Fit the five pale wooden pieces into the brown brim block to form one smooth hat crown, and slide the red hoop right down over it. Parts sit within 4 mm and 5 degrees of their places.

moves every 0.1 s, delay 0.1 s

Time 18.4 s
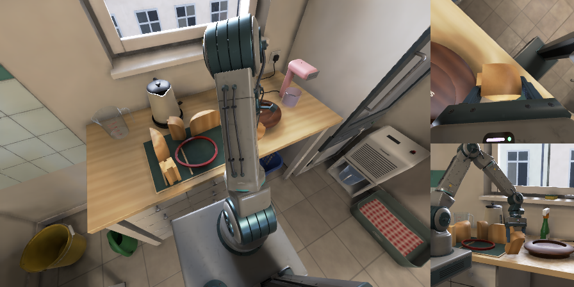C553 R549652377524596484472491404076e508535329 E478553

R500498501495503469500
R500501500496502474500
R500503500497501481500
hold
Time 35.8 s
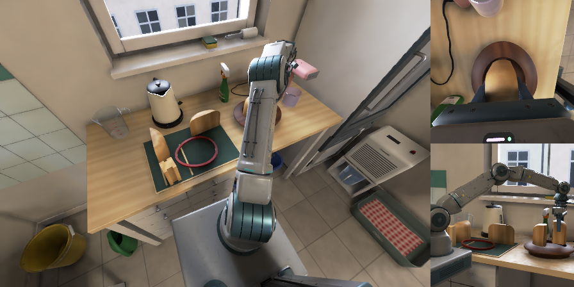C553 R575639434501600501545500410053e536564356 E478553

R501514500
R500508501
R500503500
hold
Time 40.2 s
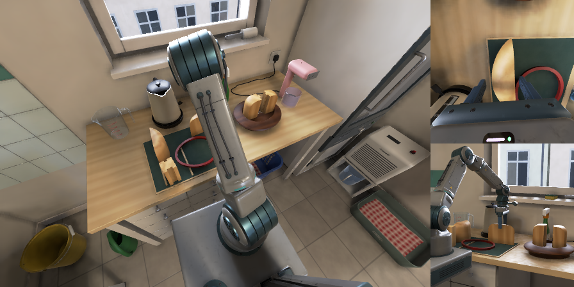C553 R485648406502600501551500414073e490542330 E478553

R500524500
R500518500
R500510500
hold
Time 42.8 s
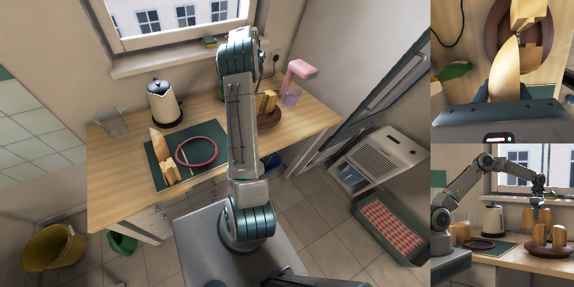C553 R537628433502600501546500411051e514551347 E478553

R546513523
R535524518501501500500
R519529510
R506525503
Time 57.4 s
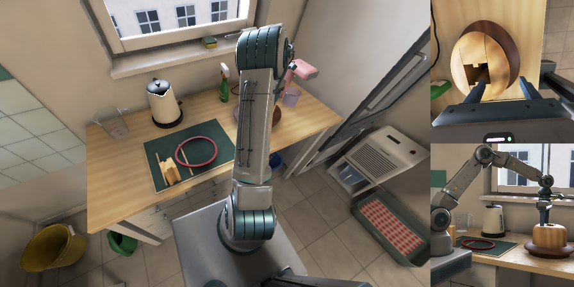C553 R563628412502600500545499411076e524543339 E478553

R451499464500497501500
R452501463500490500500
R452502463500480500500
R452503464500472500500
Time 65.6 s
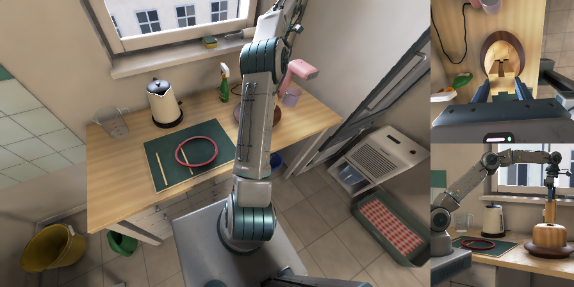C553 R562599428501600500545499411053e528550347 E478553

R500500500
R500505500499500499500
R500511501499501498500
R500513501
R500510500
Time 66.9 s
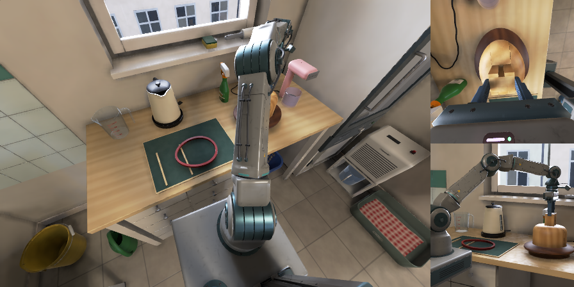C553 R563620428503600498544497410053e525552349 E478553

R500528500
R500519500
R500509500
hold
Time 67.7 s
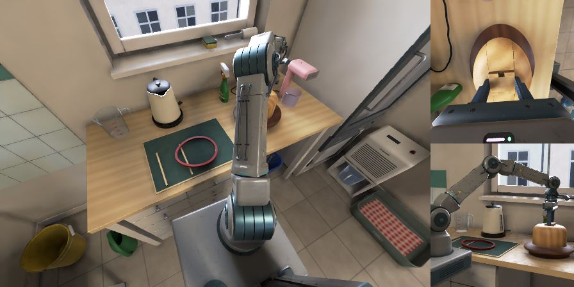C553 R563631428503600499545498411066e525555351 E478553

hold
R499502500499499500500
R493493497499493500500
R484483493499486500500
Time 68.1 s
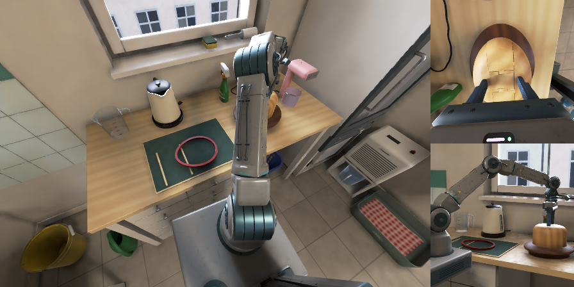C553 R562632428502600499546498411067e525555351 E478553

R473482487499476500500
R465491484500468501500
R462499483499464502500
R462500482499463502500e487481481
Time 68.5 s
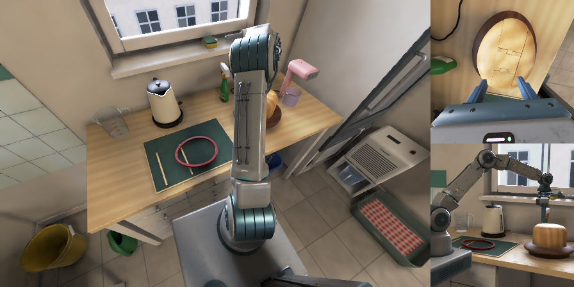C553 R551627423502600499575498434067e521547345 E478553

R462500482500463501500
R462501482500464501500
R462502483500464502500
R462503483500464502500
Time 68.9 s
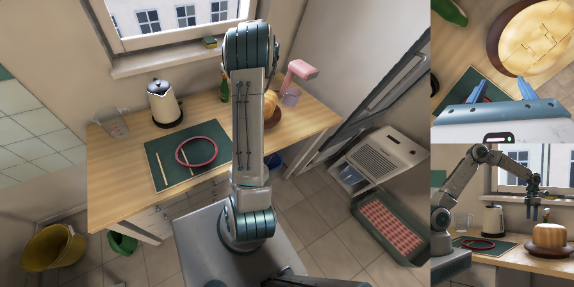C553 R536628416501600498598499480067e517540337 E478553

R462507482500463502500
R462512482500463502500
R462517483501464502500
R462519483501464502500
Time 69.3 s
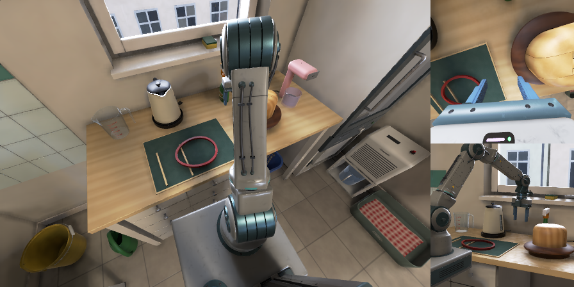C553 R520631409499600498595502532067e515536331 E478553

R462520482501464502500
R462520482501464502500
R463521482501464502500
R463520482501464502500
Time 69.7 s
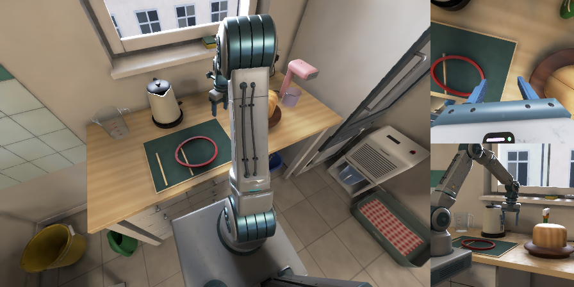C553 R504640402497600498566503575067e513534328 E478553

R462520482501464502500
R462520483502464502500
R462521483502464502500
R463520482502464502500
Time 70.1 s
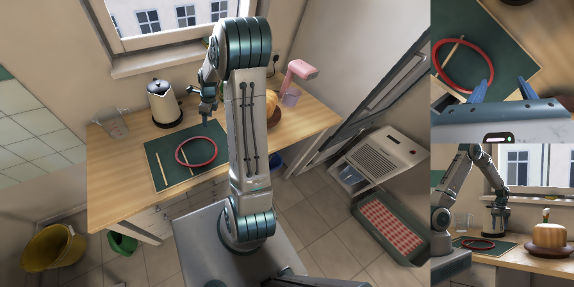C553 R489648395495600498520503598067e511535329 E478553

R462520482502464502500
R463520483502465502500
R469517486502470502500
R477513489502477502500
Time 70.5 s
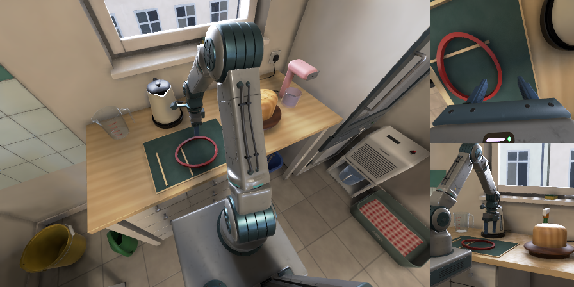C553 R473657388494600498470500595067e508538332 E478553

R487507494501487501500
hold
R499500500500499500500
hold
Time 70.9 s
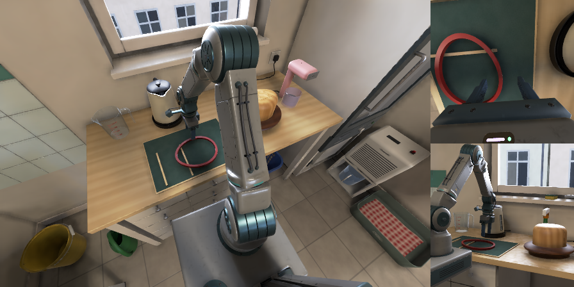C553 R469659385494600498455499589067e506539334 E478553

hold
R501512499500500499466
R503524498
R503529498500501499500
R502525499500501499500
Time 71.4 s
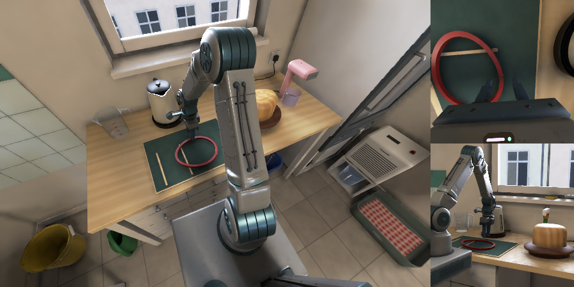C553 R469664385494600498454499589033e505541336 E478553

R501515499
hold
hold
hold
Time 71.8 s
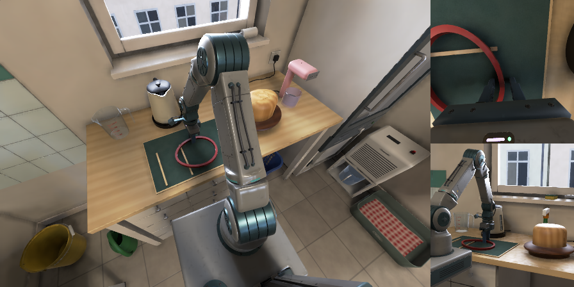C553 R470671385495600498455500589033e504545339 E478553

R500500500500500500467
hold
hold
hold
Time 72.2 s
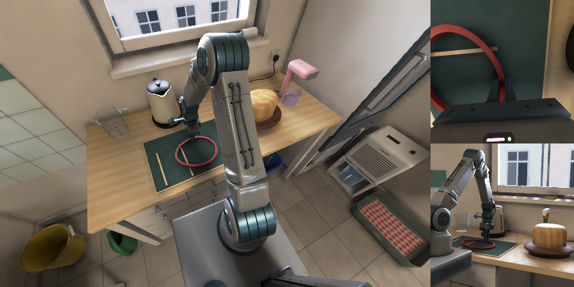C553 R470671385495600498455500589010e504544339 E478553

R502492500500501500500
R505478501500504500500
R513469504499512500500
R525469507498523499500
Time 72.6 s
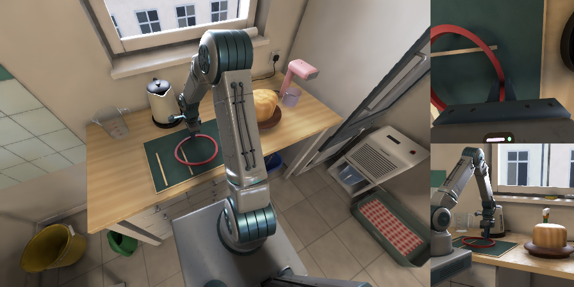C553 R471665385495600498459500591010e505542337 E478553

R534474511498531498500
R537477511498534498500
R537479511499535498500
R537480512499535498500
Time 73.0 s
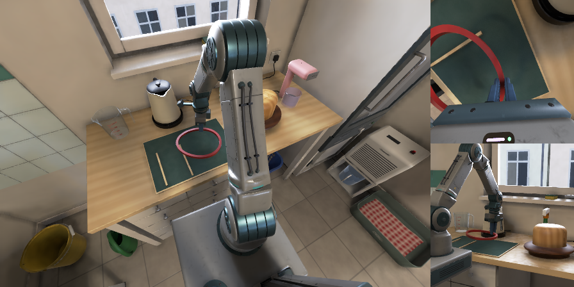C553 R484655389496600498501502600010e509536331 E478553

R537481512499534498500
R537480512499534499500
R537480511499534499500
R538480511499534499500
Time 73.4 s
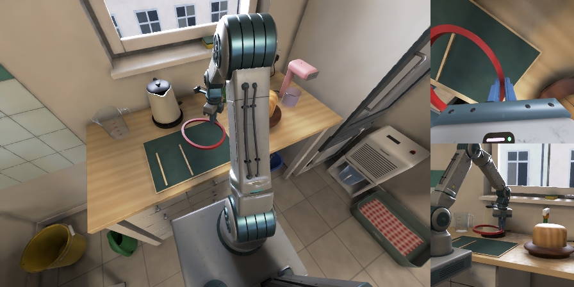C553 R500646394497600499549502587010e512533327 E478553

R537480511499534498500e502498496
R537480512499534498500e501499497
R536480511499534499500
R538480511499534499500
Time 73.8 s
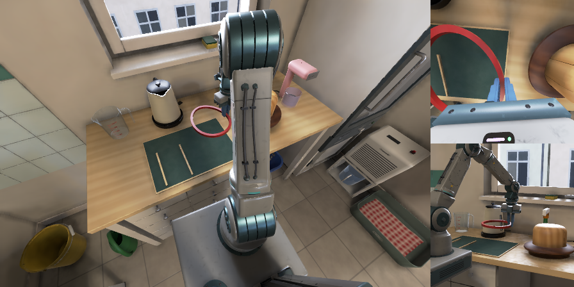C553 R515638398499600499584502554010e514532325 E478553

R538480512499534499500
R537480512500534499500
R536483511500534499500
R537486511500534499500
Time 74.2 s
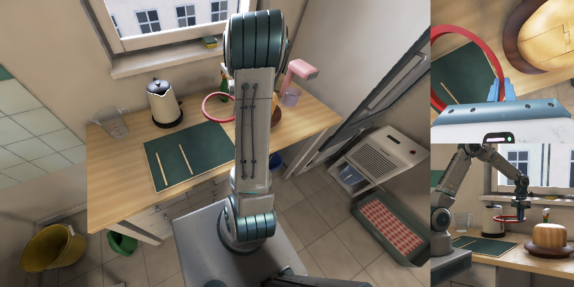C553 R530630403499600499600501508010e516532325 E478553

R537491511499534499500
R537495512500534499500
R537498511500534499500
R537499511501535499500
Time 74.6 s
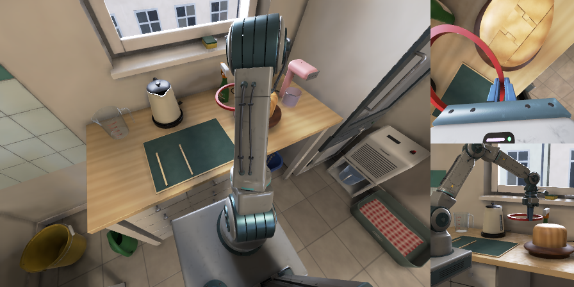C553 R545626407500600499592499460010e518535330 E478553

R538500511500535499500
R538500512501534499500
R534503511501530499500
R528507508501525499500
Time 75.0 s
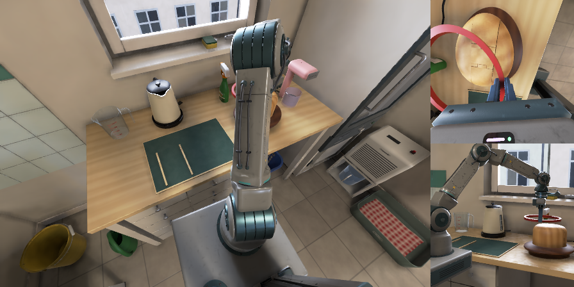C553 R559626411501600499566499425010e521540337 E478553

R518508505500517500500
R509504503500508500500
hold
hold
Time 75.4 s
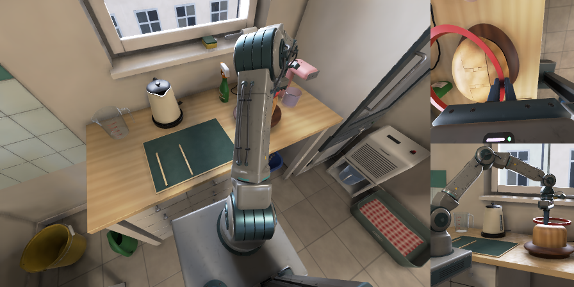C553 R567629414502600499544499410010e524544341 E478553

R499500500501500500500
hold
hold
R500500499494500497500
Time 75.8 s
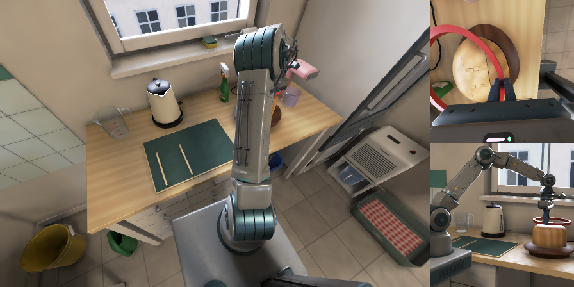C553 R567629414502600500544499410010e524544341 E478553

R501501498488500494500
R500502500485500492500
R500502500484500492500
R500501499483500492500
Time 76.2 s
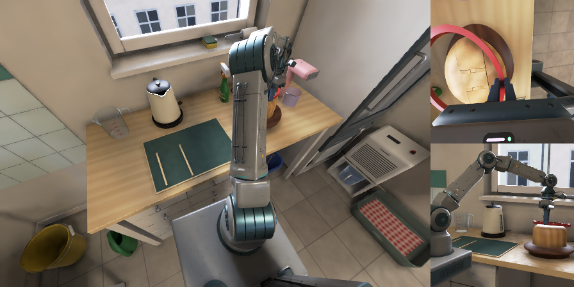C553 R567629414510598484543481412010e522549346 E478553

R501502499483501492500
R501502499484500492500
R500502499486500493500
R500501499489500495500
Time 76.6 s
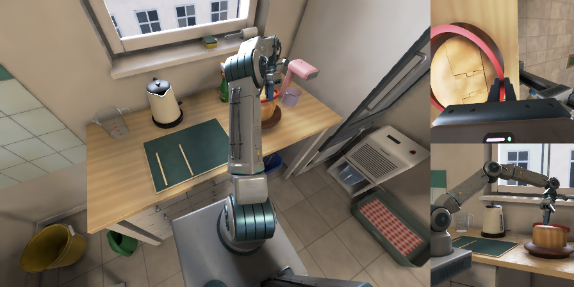C553 R567629413521590462539457419010e520561355 E478553

R500500499492500496500
R501500499
hold
R500500500500500500500
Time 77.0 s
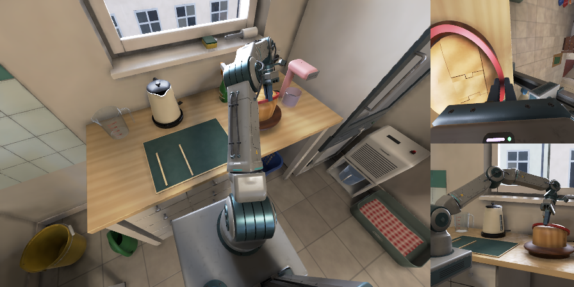C553 R567630413525585454537447423010e520568359 E478553

hold
hold
R500500500500500500515
hold
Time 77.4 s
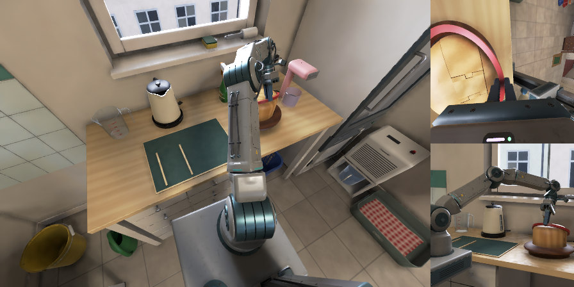C553 R567630413525585454537447423010e520568360 E478553

hold
hold
R500502501502500501500
R499499503511500505500
R498495504521500510500
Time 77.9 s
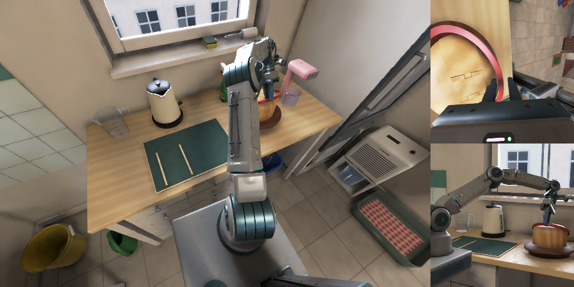C553 R567629413525585454537448423024e520567360 E478553

R498492502528500513500
R499492500531500515500
R500494499532500515500e511453455
R501496499532500515500e515459456
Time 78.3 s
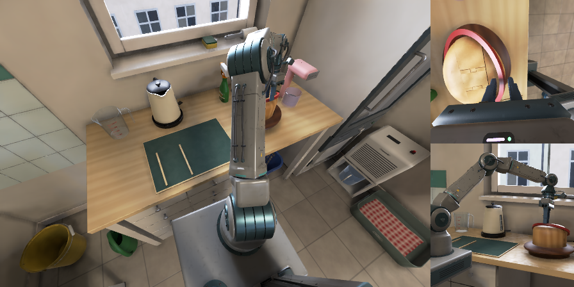C553 R567627414509599486543484411025e522549346 E478553

R500498498531500515500
R501499498531499516500
R501501499532499516500
R501502499532500515500
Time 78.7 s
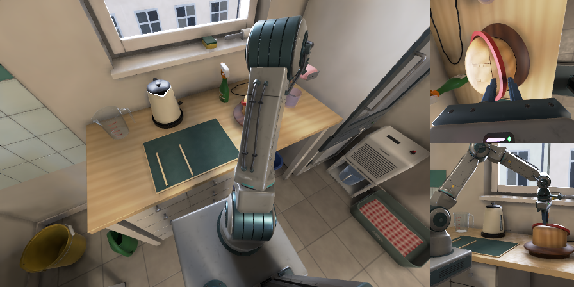C553 R567627413490596525543526414025e530535329 E478553

R500503500531500515500
R500504502530499515500
R501503504526499512500
R500502505520500509500
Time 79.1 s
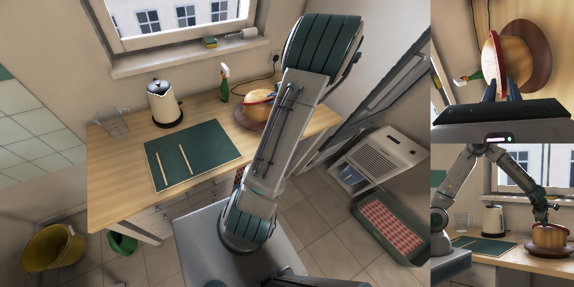C553 R567628413469569566532573439025e544532320 E478553

R499501504511500505500
R500501502505500502500
hold
hold
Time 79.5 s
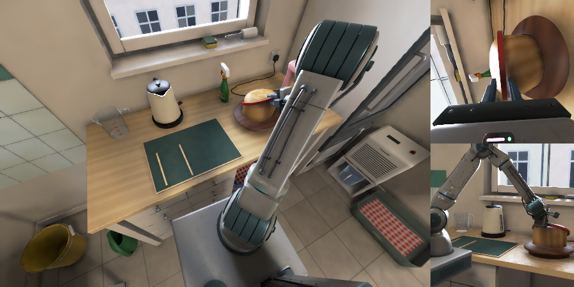C553 R567629414464553577525585454025e550535321 E478553

hold
R499500500500500501475
hold
hold
